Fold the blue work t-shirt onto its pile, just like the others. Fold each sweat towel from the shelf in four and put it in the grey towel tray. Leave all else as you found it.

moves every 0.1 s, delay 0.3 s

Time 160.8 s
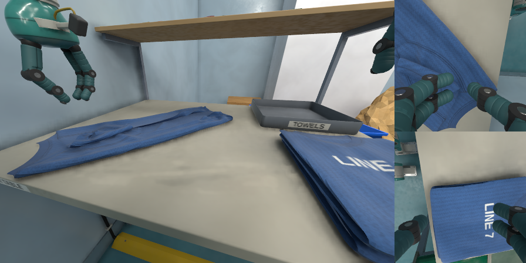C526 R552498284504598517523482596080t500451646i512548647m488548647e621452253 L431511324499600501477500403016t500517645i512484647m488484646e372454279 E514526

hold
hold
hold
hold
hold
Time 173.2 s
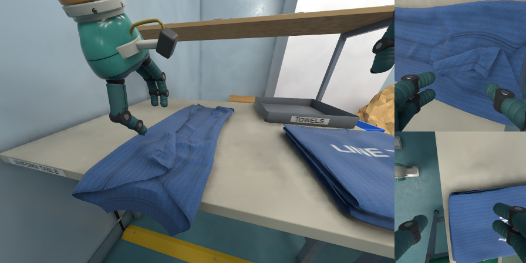C526 R550497273504598517524483595080t500451646i512548647m488548647e618451241 L473518305511591541477542412061t500539646i512462647m488462647e394474294 E514526

B446527500
B451525500
B457522500
B466517500
B477511500
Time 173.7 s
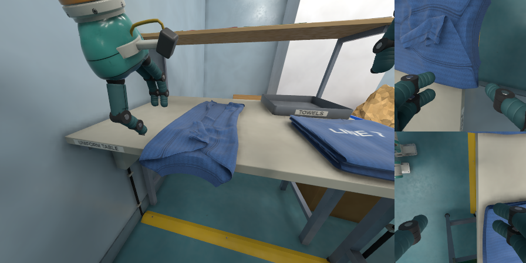C526 R548500275505598517525482595080t500451646i512548647m488548647e618453244 L471520307511590541477543413061t500539646i512462647m488462647e393476299 E514526

B489506500
hold
hold
hold
hold
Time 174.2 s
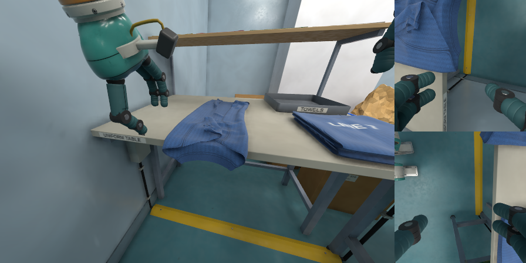C526 R553499282505598517525482595080t500451646i512548647m488548647e621453249 L477519314511591541477543413061t500539646i512462647m488462647e397475304 E514526

hold
hold
hold
E499502
E494507
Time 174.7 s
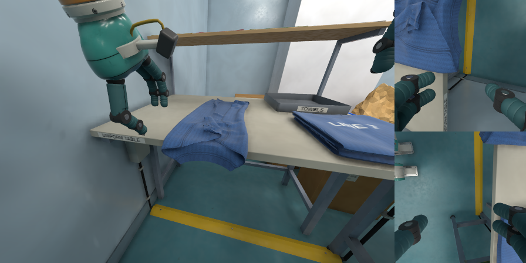C526 R553499282505598517525483595080t500451646i512548647m488548647e621453248 L476519314511591541477542413061t500539646i512462647m488462647e397475304 E514526

E488512
E488512
hold
hold
hold
hold
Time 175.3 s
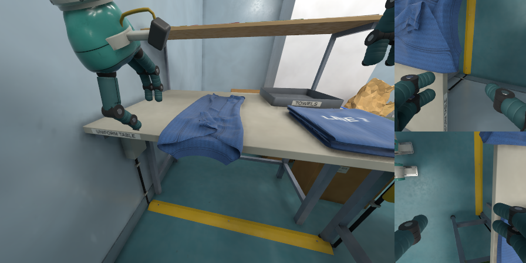C527 R552498283504598517522483596080t500451646i512548647m488548647e620452252 L474518313510591541479542412061t500539646i512462647m488462647e395475301 E512528

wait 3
B500496500
B500489500
B500480500
B500474500
B500472500
B500474500
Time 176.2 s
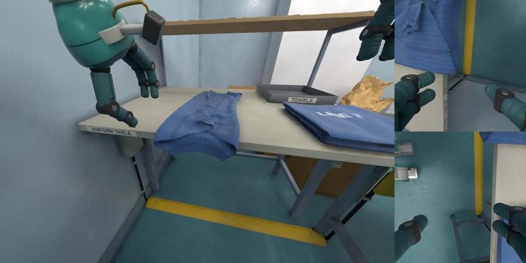C528 R554495285504598517520483596080t500451646i512548647m488548647e625449255 L475516313509591541481542411061t500539646i512462647m488462647e398472298 E512529

B500480501
B500488501
hold
hold
hold
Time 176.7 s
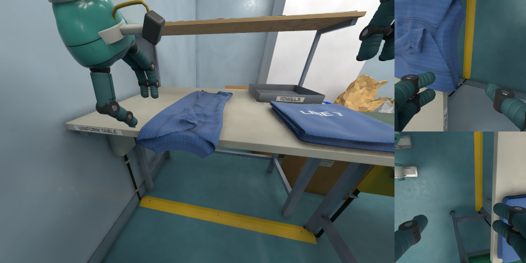C529 R555498283503598517520483596080t500451646i512548647m488548647e625452254 L477518311509591542481542411061t500539646i512462647m488462647e398475297 E511529

hold
hold
hold
hold
R496507502501500500500 L499505500t500503500i500498500m500498500
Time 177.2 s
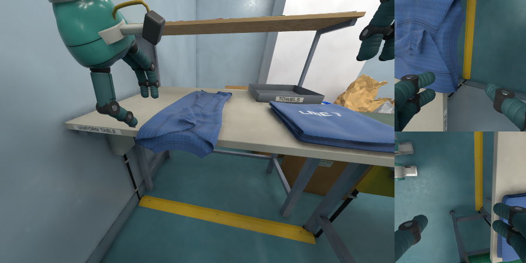C528 R553500285504598517519483597080t500451646i512548647m488548647e623453257 L475520312508591542482542411061t500539646i512462647m488462647e396476297 E511529

R493516503503500500500 L499510500501500499500t500510500i500490500m500490500
R490523504504500500500 L499515500e496518494
R488527506504500500500 L498518501501500499500i500493500m500493500e497528491
R485532507505499500500 L497521501502501499500e495533488
R483536508507500500500 L497524500502501499500e492526487
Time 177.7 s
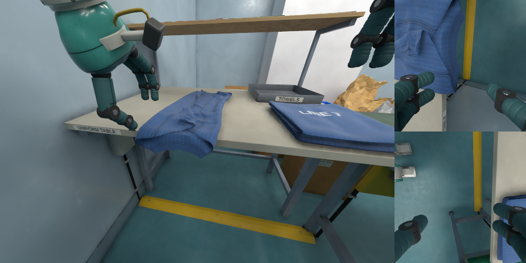C528 R550506287503598521519479596080t500451646i512548647m488548647e622457259 L474524312509590542483543412075t500547646i512455647m488455647e395480296 E511529

R481538509508500500500 L496525500502501498500
R480537510508499500500 L496524501503501498500
R480536510507499500500 L494524501502501498500
R481533510508500500500 L494521501502500498500
R481530510509500499500 L494519501504500498500
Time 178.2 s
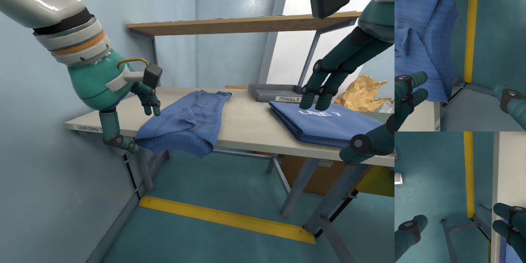C528 R542522291503595531518469593080t500451646i512548647m488548647e614471268 L473535313512589545483546413080t500549646i512452647m488452647e391492289 E511529

R481528510510499499500 L494518501506501497500
R482526510513499499500 L493517501509502496500
R481525510515499499500e479524507 L492516502512502496500
R481524511516498499500e477523507 L491514504513501496500
R481523512517498498500e477524505 L490514505513501495500
